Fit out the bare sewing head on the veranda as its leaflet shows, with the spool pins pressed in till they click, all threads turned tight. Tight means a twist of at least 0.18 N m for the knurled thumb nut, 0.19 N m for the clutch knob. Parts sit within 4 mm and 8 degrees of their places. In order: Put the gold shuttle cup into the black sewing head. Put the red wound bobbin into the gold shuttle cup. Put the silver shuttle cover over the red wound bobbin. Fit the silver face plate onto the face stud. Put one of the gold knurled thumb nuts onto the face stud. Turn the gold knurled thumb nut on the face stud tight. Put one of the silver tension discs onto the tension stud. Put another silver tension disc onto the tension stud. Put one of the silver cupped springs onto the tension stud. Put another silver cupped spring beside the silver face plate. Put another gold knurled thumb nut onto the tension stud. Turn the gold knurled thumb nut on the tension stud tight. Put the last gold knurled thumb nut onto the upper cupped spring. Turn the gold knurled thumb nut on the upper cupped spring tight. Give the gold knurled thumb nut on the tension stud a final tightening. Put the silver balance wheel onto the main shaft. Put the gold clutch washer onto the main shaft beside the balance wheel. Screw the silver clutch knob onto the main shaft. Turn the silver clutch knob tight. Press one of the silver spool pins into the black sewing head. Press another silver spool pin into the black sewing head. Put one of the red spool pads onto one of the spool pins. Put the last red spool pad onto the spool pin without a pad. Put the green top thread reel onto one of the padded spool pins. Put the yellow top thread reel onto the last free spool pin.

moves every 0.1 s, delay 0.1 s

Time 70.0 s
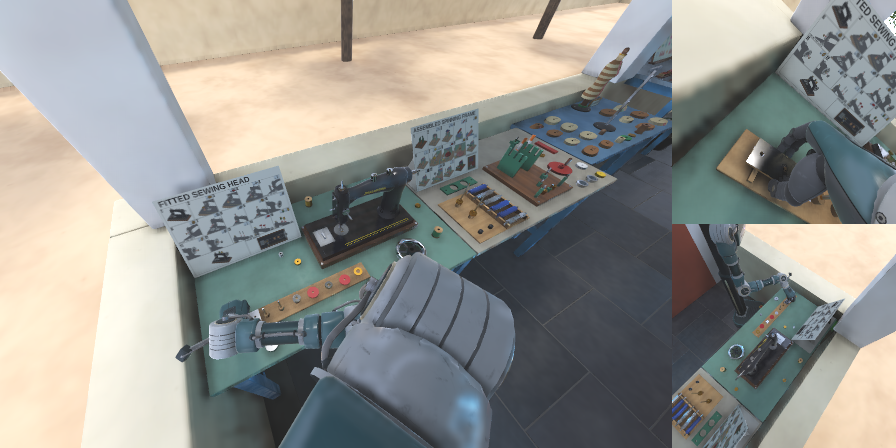C551 R425694300501600500454501589039t515519625i524573625m506573625r490540566l478539559e520636283 E443550

Rt502526493i499488497m500488496
Rt502526493i499486497m499487496r500500497l501501497
Rm499486496r500500497
R500493499l500500498e500499505
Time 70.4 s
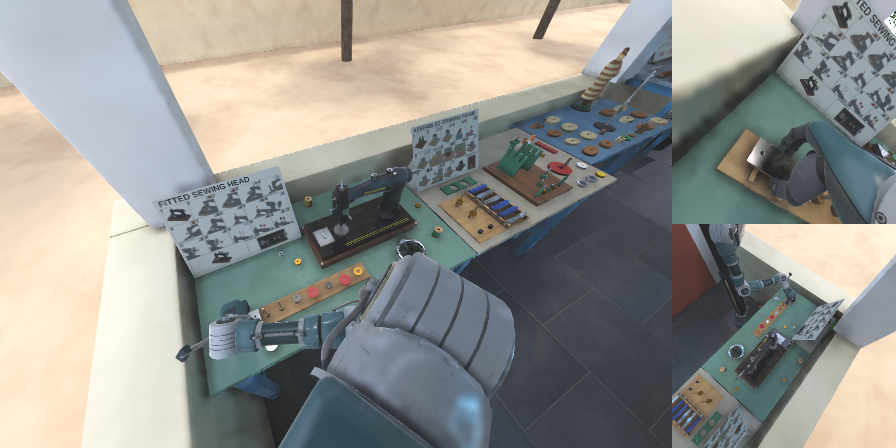C551 R425694300501600500454501589036t515521624i524572625m506573625r490540562l479540556e520636283 E443550

R500481499m500487496r500500497l500500498e500498506
R500466500e501498507
R501454500501500500500r500501497l500501498e500497508
R502447503502499500500e498497511
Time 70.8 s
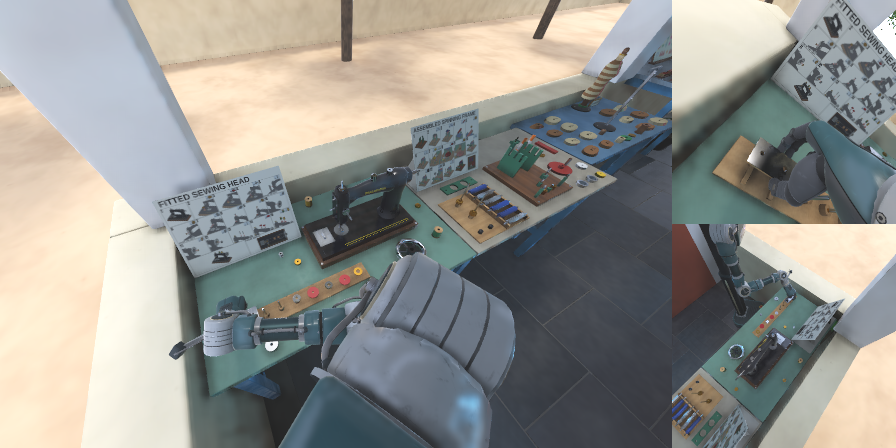C551 R425681301501600500454500589036t515521624i524572625m507572625r490540559l479540553e521635285 E443550

R503446507504498499500e497495514
R505455510506496498500r500501498l500501499
R507469513509495498500
R509488517511494499500
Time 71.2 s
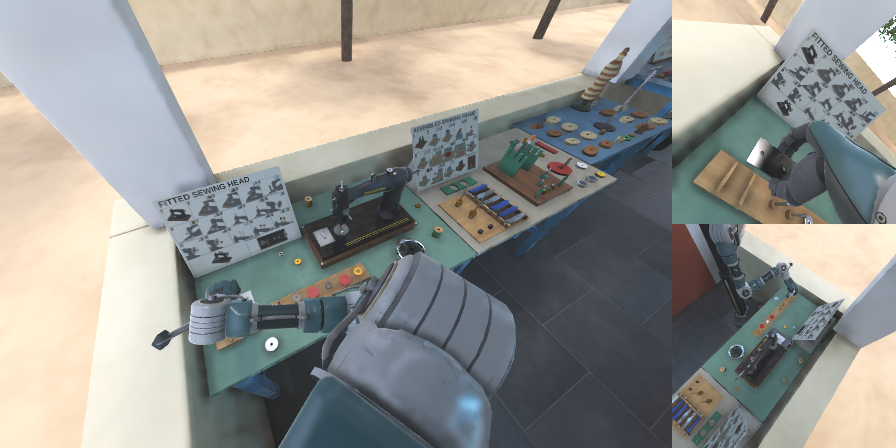C551 R427663305502600509450493586036t515521624i524572625m507572625r490542556l478541552e521633291 E443550

R511505521513493499500r500502499
R515518527515492497500
R518527532517492494500
R523527537518494490500e519490518
